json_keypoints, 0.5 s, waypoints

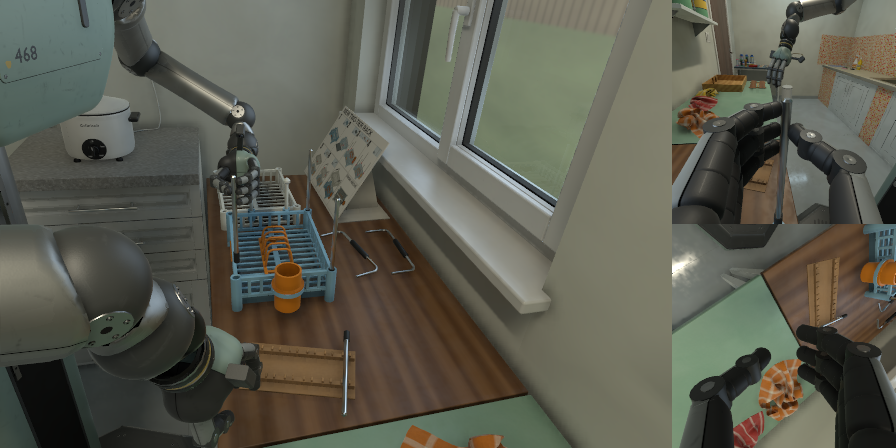R 420 -213 237, 10 46 -88, 1 89 46, 25, tips 0 -23 145, 23 21 146, 0 20 146, -23 21 146. L 285 223 299, 23 -97 -2, -97 -23 -1, 4, tips 0 12 145, 23 -10 147, 0 -10 147, -23 -9 147. Base. Camera 558 -560 689, -7 87 -49, 99 12 8
{"right": {"points": [408.0, -267.9, 342.9, 420.3, -232.5, 226.7, 420.6, -192.6, 247.7], "thumb": [0.0, -22.5, 145.2], "index": [23.0, 21.0, 146.3], "middle": [0.0, 20.3, 146.3], "ring": [-23.0, 20.7, 146.4]}, "left": {"points": [257.3, 339.5, 301.9, 273.0, 219.9, 298.8, 296.8, 225.6, 299.1], "thumb": [0.0, 12.4, 144.8], "index": [23.0, -10.2, 146.5], "middle": [0.0, -9.7, 147.0], "ring": [-23.0, -9.3, 147.4]}, "base": [0.0, 0.0, 0.000]}

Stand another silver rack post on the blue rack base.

{"right": {"points": [408.2, -267.9, 342.8, 420.5, -232.9, 226.4, 420.8, -192.1, 247.9], "thumb": [0.0, -23.7, 145.3], "index": [23.0, 21.4, 146.3], "middle": [0.0, 20.6, 146.4], "ring": [-23.0, 21.0, 146.5]}, "left": {"points": [255.2, 341.1, 279.6, 272.8, 221.9, 280.2, 292.3, 226.5, 280.3], "thumb": [0.0, -2.7, 137.9], "index": [23.0, -2.3, 143.4], "middle": [0.0, -1.0, 143.9], "ring": [-23.0, 0.0, 142.9]}}
